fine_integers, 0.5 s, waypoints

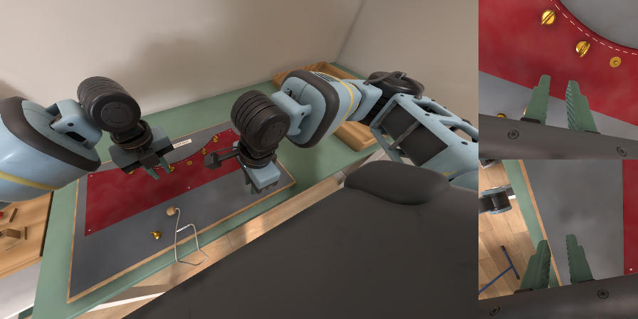R 362 -152 78, -1 0 -100, 100 -1 -1, 21. L 511 46 82, 1 -1 -100, 18 -98 1, 21. Base. Camera 208 -34 448, 53 -28 -80, -46 -89 0
36237,-15216,7843,-22282,-22076,156,2075,51117,4618,8204,31220,2763,159,2076,0,0,0

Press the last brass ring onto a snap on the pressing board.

36233,-15230,7822,-22287,-22078,163,2075,40604,9224,7641,29071,11880,87,2076,-1,15,0
